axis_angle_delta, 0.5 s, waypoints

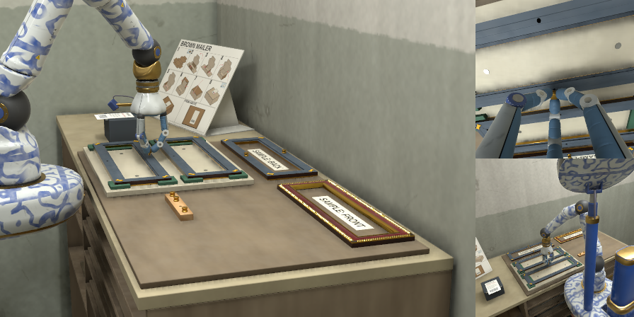R 417 133 70, 0 0 -100, 66 75 0, 7, tips 0 -13 146, 9 6 146, -10 6 146. Base. Camera 26 -1866 554, 29 92 -25, 95 -30 0

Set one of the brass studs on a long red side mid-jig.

position: 0.0 -0.1 -0.9; gripper: 0.0; thumb: 0.0 1.3 -0.7; index: -1.7 -0.8 -1.0; middle: 1.7 -1.0 -1.1
base: 0.0 0.0 0.0
